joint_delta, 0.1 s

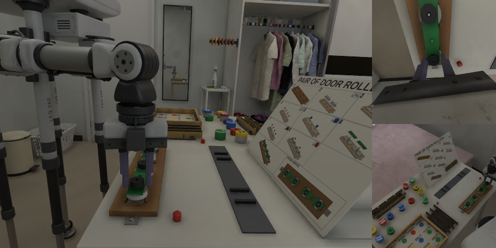R joints 92 93 -91 86 -87 89 -120, 614 -433 56, 0 0 -100, 91 41 0, 33. Torso joints 546. Base. Camera 792 -794 274, -22 94 -25, 97 23 4

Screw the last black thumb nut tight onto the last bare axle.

R500498503500497502196467 B500500500
